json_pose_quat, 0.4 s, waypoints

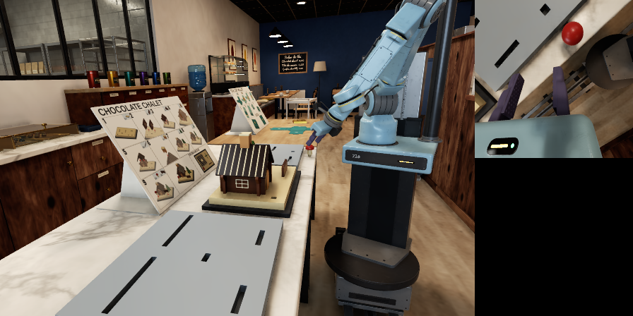R 381 -139 903, -14 -59 -80, -98 22 1, 45. Base. Camera 1379 256 1132, -76 -59 -27, -60 80 -5
{"arm": {"position": [0.381, -0.139, 0.903], "rotation": [0.251, 0.595, -0.738, 0.195], "gripper": 0.045}, "base": [0.000, 0.000, 0.000]}

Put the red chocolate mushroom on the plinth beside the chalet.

{"arm": {"position": [0.337, -0.140, 0.896], "rotation": [0.316, 0.509, -0.775, 0.202]}}
